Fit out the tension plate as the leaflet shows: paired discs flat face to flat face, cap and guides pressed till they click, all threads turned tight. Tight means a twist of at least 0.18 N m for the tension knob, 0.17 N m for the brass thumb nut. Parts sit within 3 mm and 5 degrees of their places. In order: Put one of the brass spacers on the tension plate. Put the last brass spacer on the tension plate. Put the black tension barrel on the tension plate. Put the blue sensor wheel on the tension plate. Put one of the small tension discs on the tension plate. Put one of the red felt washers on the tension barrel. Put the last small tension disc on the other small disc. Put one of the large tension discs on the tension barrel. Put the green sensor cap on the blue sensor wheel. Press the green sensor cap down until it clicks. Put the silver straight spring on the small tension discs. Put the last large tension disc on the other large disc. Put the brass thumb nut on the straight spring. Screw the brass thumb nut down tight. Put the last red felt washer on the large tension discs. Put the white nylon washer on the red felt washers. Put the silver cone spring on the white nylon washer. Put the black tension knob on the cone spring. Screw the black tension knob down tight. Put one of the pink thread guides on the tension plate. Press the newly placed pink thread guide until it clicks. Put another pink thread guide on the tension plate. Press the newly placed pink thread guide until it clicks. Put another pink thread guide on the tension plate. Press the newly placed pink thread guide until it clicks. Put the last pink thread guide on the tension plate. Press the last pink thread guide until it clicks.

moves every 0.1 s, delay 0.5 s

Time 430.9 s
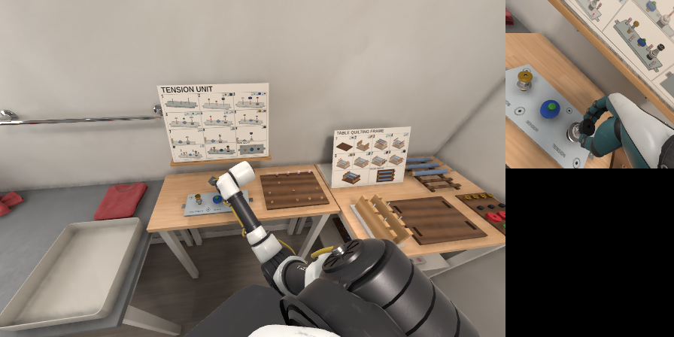C542 R479648374499600499480500598025t516526624i524566626m506565625r490540559l479540553e521631286 E463541

R500498499500538499500t501508498i500496499m500496499
R500498499500519500500t501500500i500501500m500500501
Rt500498500i500502500m500502500l500499501
R500498498500501500500t501496500i500504500m500504499
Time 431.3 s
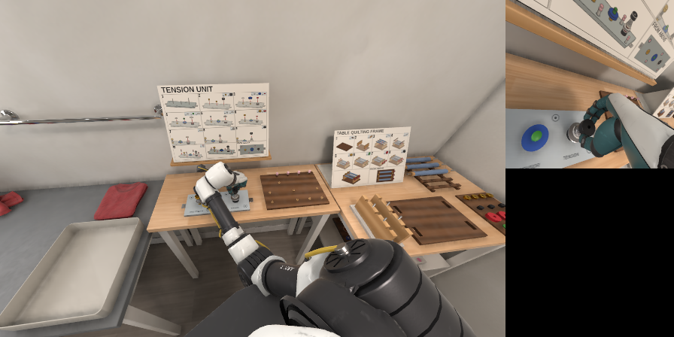C542 R479649374500600500558500581025t515526624i523566626m506565625r490542557l478541551e501625287 E463541

R499498498500490500500t501496500i500505500m500505499
R499499499499470500500
R500499499500455500500t499500500i500503500m500503501r500500503l501500502
R501498498501451500500t499501500r500499504
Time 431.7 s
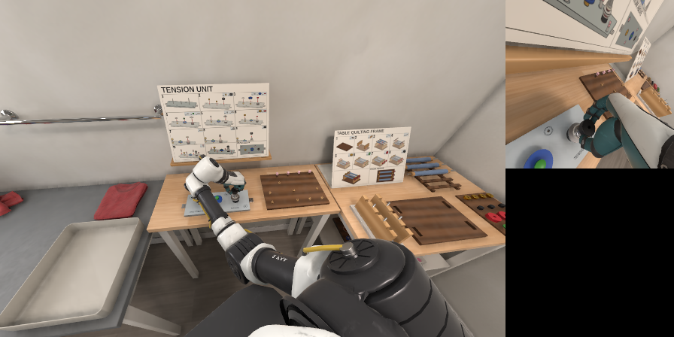C542 R480648374500600500583500556028t515524624i524567626m506566626r490542557l478541552e497620291 E463541

R500497498501452500500r500497504l501499505
R500498499500452500500m500501500r500499505
R500498500500451500500r500500504l500500503
R500498499501450501500r500501503l500500502
